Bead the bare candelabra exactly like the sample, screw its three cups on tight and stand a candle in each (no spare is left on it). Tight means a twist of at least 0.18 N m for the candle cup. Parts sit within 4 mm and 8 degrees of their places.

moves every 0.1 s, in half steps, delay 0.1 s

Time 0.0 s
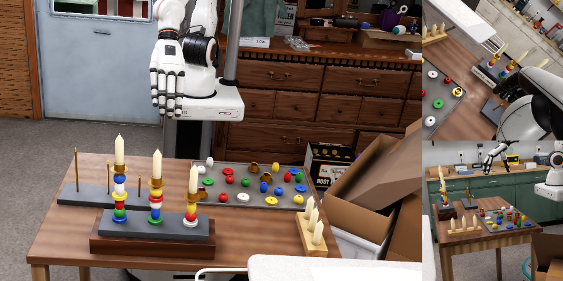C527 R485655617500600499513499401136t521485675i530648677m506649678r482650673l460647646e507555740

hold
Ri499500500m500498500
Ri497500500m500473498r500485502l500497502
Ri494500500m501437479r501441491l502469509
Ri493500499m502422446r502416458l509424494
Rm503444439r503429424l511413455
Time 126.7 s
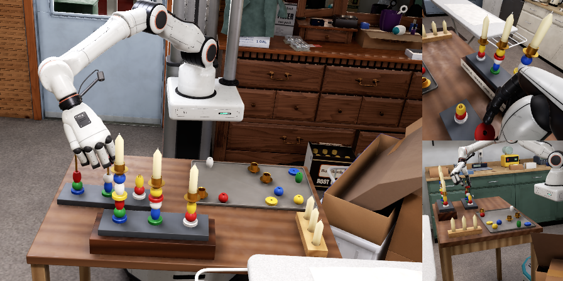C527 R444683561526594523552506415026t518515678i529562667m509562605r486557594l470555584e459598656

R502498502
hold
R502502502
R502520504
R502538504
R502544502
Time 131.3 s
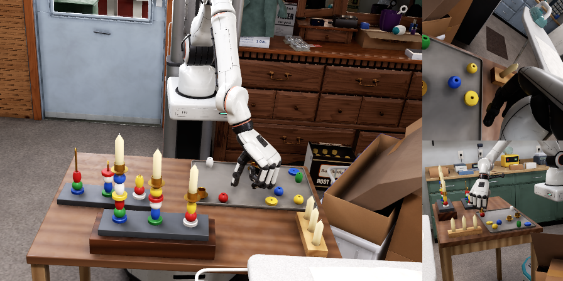C527 R560705574488599491591507459040t515499676i529559665m509562605r486557594l470555584e515574666

R595514515488486503500
R577510513490488501500
R553506508492490499500
R526500503
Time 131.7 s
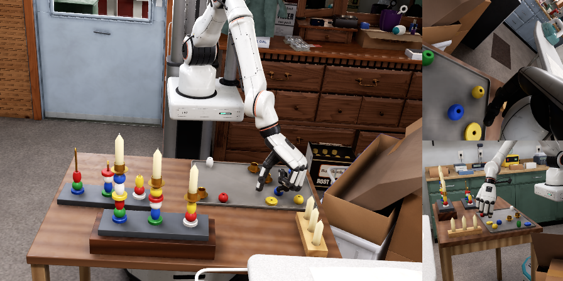C527 R577708576487598482594507468040t515499676i529559665m509562605r486557594l470555584e523576666

R508498501
hold
hold
hold
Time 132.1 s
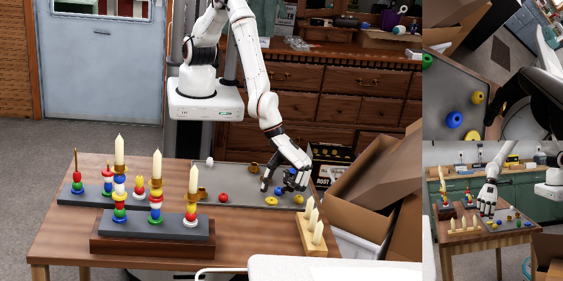C527 R578708576488598482595506468040t515499676i529559665m509562605r486557594l470555584e523576666

hold
R496498502
R494498501
hold
hold
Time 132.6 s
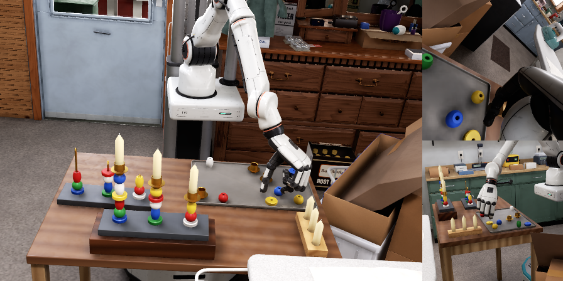C527 R578708576488598482595506468040t515499676i529559665m509562605r486557594l470555584e523576666

hold
R498518500501502506500
R496536500503502510500
R498542502503502508500
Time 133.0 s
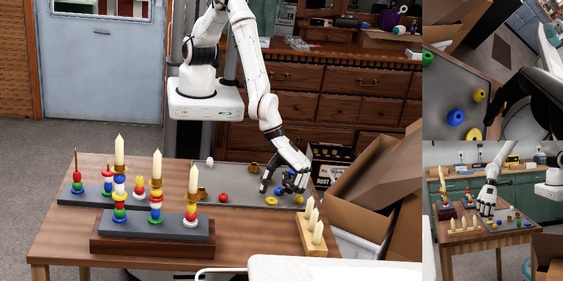C527 R577712576484597484594510467040t515499676i529559665m509562605r486557594l470555584e525578664

R498534502
R498518502
R498504502
hold
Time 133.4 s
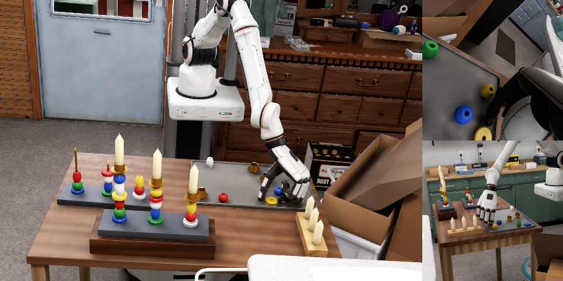C527 R577717576482597484594512467040t515499676i529559665m509562605r486557594l470555584e526581662

hold
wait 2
Rt502513501
hold
Rt502513501
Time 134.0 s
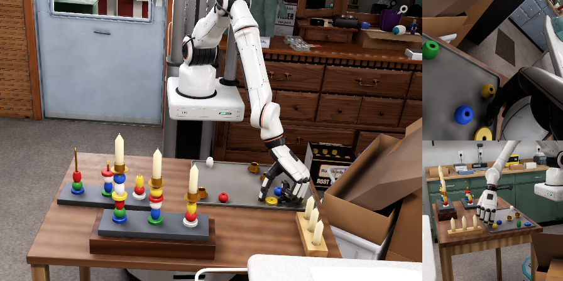C527 R577717576482597484594512467032t517507677i529559665m509562605r486557594l470555584e526581662

Rt502513500
Rt502513500i500499499
Rt502513500i499497499
Rt502511500
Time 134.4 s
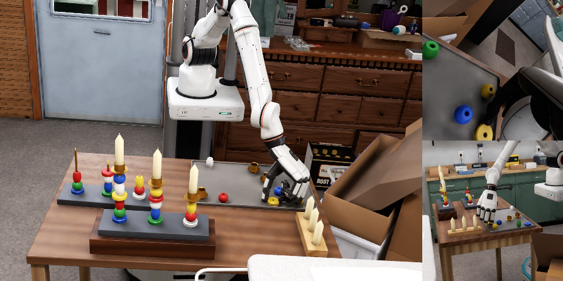C527 R577717576482597484594512467028t516512677i528561666m509562605r486557594l470555584e526581662

Ri499497499
Ri500496497
Ri500495497
hold
